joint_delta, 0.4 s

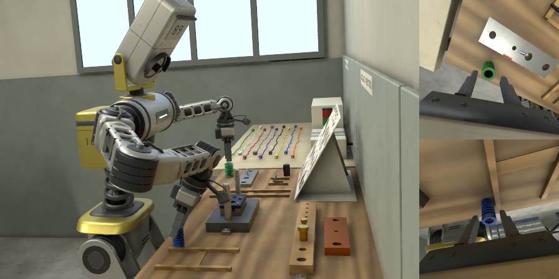R joints 73 63 -92 139 -84 91 76, 189 -203 50, -42 0 -91, 0 -100 0, 46. L joints 113 124 -106 113 -101 98 5, 192 550 80, 0 0 -100, 26 -97 0, 50. Torso joints 414. Base. Camera 564 -1435 485, -21 96 -16, 98 21 -7

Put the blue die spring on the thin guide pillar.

R499500498500495498499460 B500500500
